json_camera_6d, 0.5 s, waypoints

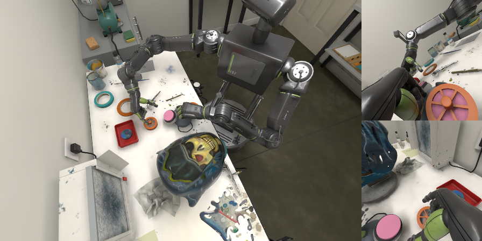R -151 -32 821, 68 48 56, -39 88 -27, 61, tips 15 -5 125, 15 98 126, 6 44 74, -10 40 66, -21 39 59. L 4 -36 830, -46 28 84, 84 44 31, 0, tips 21 -44 81, 17 -50 125, 6 -43 74, -10 -41 66, -22 -39 59. Base. Camera 786, -5 -47 -88
{"right": {"position": [-0.151, -0.032, 0.821], "rotation": [0.617, 0.038, -0.786, -0.395, 0.879, -0.268], "gripper": 0.061, "thumb": [0.015, -0.005, 0.125], "index": [0.015, 0.098, 0.126], "middle": [0.006, 0.044, 0.074], "ring": [-0.010, 0.040, 0.066], "little": [-0.021, 0.039, 0.059]}, "left": {"position": [0.004, -0.036, 0.830], "rotation": [0.285, -0.852, 0.440, 0.839, 0.443, 0.315], "gripper": 0.000, "thumb": [0.021, -0.044, 0.081], "index": [0.017, -0.050, 0.125], "middle": [0.006, -0.043, 0.074], "ring": [-0.010, -0.041, 0.066], "little": [-0.022, -0.039, 0.059]}, "base": [0.000, 0.000, 0.000]}

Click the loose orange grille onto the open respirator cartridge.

{"right": {"position": [-0.191, -0.016, 0.843], "rotation": [0.747, 0.088, -0.659, -0.440, 0.808, -0.391], "gripper": 0.060, "thumb": [0.015, -0.005, 0.125], "index": [0.015, 0.098, 0.126], "middle": [0.006, 0.044, 0.073], "ring": [-0.010, 0.040, 0.066], "little": [-0.021, 0.040, 0.060]}, "left": {"position": [0.004, -0.030, 0.839], "rotation": [0.283, -0.854, 0.437, 0.849, 0.435, 0.300], "gripper": 0.000, "thumb": [0.021, -0.045, 0.081], "index": [0.015, -0.053, 0.125], "middle": [0.006, -0.043, 0.075], "ring": [-0.010, -0.041, 0.066], "little": [-0.022, -0.039, 0.059]}, "base": [0.000, 0.000, 0.000]}
